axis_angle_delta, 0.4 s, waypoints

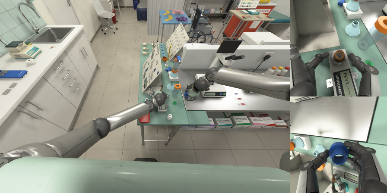R 631 -311 122, 39 -4 -92, -92 -13 -38, 45, tips 0 -31 145, 23 22 146, 0 31 147, -23 21 145. L 657 -111 79, 72 -18 -67, -24 -97 0, 50, tips 0 35 145, 23 -102 130, 0 -33 147, -23 -102 130. Base. Camera 130 1 760, 59 2 -81, 4 -100 0

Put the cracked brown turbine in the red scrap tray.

right position: 0.0 0.0 0.0; gripper: 3.0; thumb: 0.0 2.2 -0.7; index: 0.0 -0.8 -0.2; middle: 0.0 -1.6 -0.4; ring: 0.0 -0.6 -0.2
left position: 0.0 0.0 0.0; gripper: 2.6; thumb: 0.0 -1.4 0.0; index: 0.0 0.1 0.1; middle: 0.0 1.3 0.0; ring: 0.0 0.1 0.1
base: 0.0 0.0 0.0
